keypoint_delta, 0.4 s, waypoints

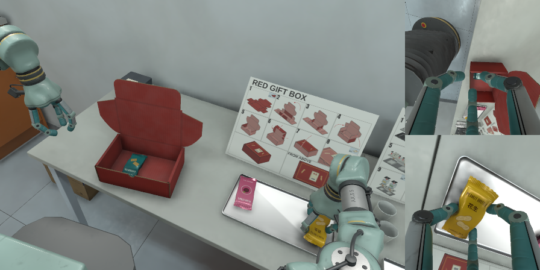R 379 715 419, -1 100 0, -87 -1 48, 58, tips 0 -39 147, 31 19 147, -30 18 147. L -376 530 593, 20 98 -6, -31 12 95, 34, tips 0 25 147, 22 -12 147, -22 -13 147. Base. Camera 746, 4 67 74, 100 -6 0

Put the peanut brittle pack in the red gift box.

R435416521488500511512500492t500504499i498498499m501498500 L499500500499500504502499495t500500500i500500500m500500500 B500500500
